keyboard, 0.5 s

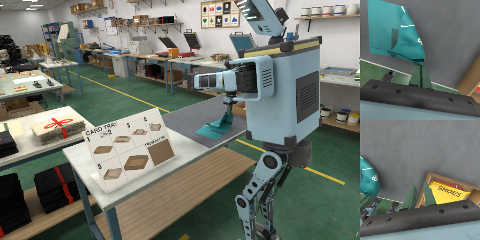R 350 476 1609, 0 100 1, 34 -1 94, 20. L 309 558 1383, -5 100 3, 67 1 75, 2. Base. Camera 1474, -2 40 92, 100 5 0

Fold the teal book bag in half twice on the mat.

L> d39 f70 w41 j1 x2
